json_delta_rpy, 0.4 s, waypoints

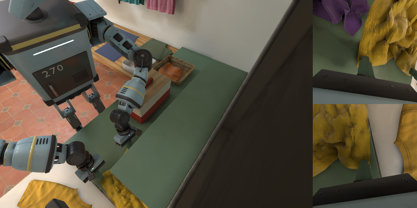R 555 -163 16, 34 6 -94, 14 -99 -1, 0. L 540 26 17, 36 -12 -92, 14 -97 18, 0. Base. Camera 872 -122 817, -44 45 -78, 70 71 1

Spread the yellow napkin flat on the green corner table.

{"right": {"position": {"x": -36.2, "y": -7.1, "z": -2.0}, "rotation": {"roll": -0.1, "pitch": 0.2, "yaw": 0.0}}, "left": {"position": {"x": -36.2, "y": 19.9, "z": -2.2}, "rotation": {"roll": 5.4, "pitch": 0.9, "yaw": 0.4}}, "base": {"forward": 0.0, "left": -0.1, "turn_left": 0.0}}
